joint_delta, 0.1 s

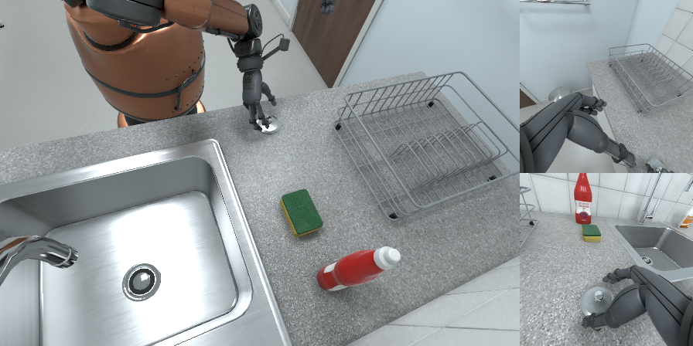R joints 22 58 44 120 64 -86 12, 507 -135 207, 56 15 -81, 8 -99 -13, 69, tips 13 2 105, 20 78 106, 4 90 104, -8 34 55. L joints -42 17 -30 118 -39 13 112, 512 56 410, 30 -69 -66, -66 -65 37, 81, tips 13 10 103, 18 -89 104, 3 -89 105, -11 -90 102. Torso joints 163. Camera 614 -608 738, -9 49 -87, 90 41 14

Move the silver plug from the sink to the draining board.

R510445531542542498496511t500488498i499509500m501503501r500500500 L500500500500500500500500
